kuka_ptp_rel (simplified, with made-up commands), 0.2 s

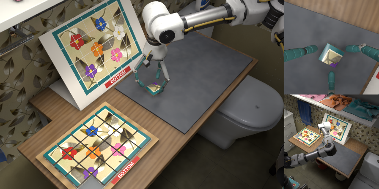R joints 131 52 -119 107 108 -83 68, 594 -295 55, 0 0 -100, 95 -33 0, 69, tips 0 -41 199, 35 21 199, -36 20 199. Torso joints 245. Base. Camera 204 388 859, 36 -56 -74, -84 -55 1

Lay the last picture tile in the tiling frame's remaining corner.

PTP_REL {A1 -0.04, A2 0.87, A3 -0.04, A4 0.54, A5 -0.70, A6 0.27, A7 0.12}
GRIP(69.6)
